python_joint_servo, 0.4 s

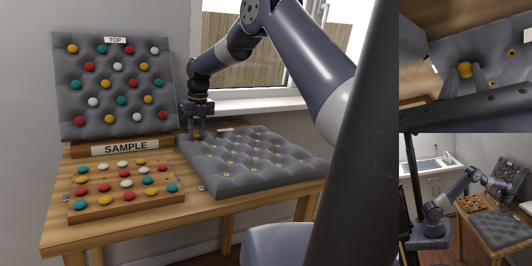R joints -25 62 50 1 68 4, 609 264 36, 0 1 -100, 37 -93 -1, 28. Torso joints 542. Base. Camera -195 273 359, 93 -2 -37, -1 -100 5
arm.servo_j([-0.444, 1.076, 0.874, 0.009, 1.188, 0.065])
arm.gripper.move(0.028)
torso.move(0.542)
base.move(0.000, 0.000, 0.000)

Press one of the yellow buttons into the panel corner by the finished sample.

arm.servo_j([-0.443, 1.081, 0.876, 0.009, 1.180, 0.064])
arm.gripper.move(0.021)
